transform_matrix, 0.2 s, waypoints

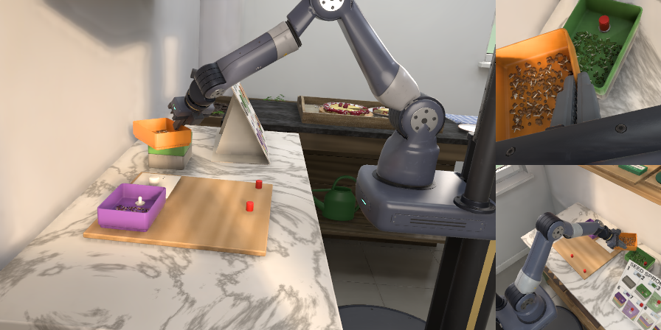R 686 -101 146, 47 -56 -68, -76 -64 0, 3. Base. Camera 441 1132 466, 3 -95 -33, -100 -5 7
matrix: 0.436 -0.765 0.474 0.686 -0.518 -0.644 -0.562 -0.101 0.736 -0.001 -0.677 0.146; gripper: 0.003
base: 0.000 0.000 0.000

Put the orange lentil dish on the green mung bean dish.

matrix: 0.345 -0.861 0.374 0.693 -0.583 -0.509 -0.633 -0.124 0.736 0.001 -0.678 0.147; gripper: 0.000
